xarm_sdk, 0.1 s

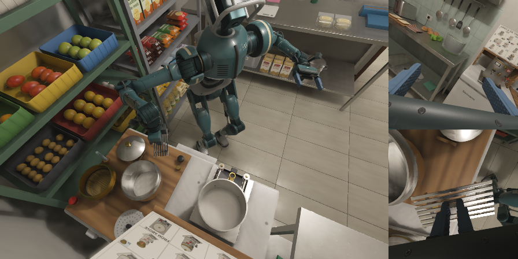R 290 -502 179, -2 -4 -100, -92 39 1, 13. L 403 286 207, 86 -51 -7, -48 -84 25, 110. Base. Camera 716 -508 863, -49 21 -84, 48 88 -6
right.set_servo_cartesian([289.6, -502.1, 178.5, 179.6, -2.5, -112.7])
right.set_gripper_position(102)
left.set_servo_cartesian([403.3, 286.3, 207.3, 105.4, -74.8, 44.5])
left.set_gripper_position(850)
base.move(0.0, 0.0, 0.0)

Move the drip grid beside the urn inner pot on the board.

right.set_servo_cartesian([284.6, -503.3, 144.5, 179.2, -1.9, -91.1])
right.set_gripper_position(0)
left.set_servo_cartesian([403.4, 286.4, 207.4, 105.4, -74.8, 44.5])
base.move(0.0, -0.1, 0.0)
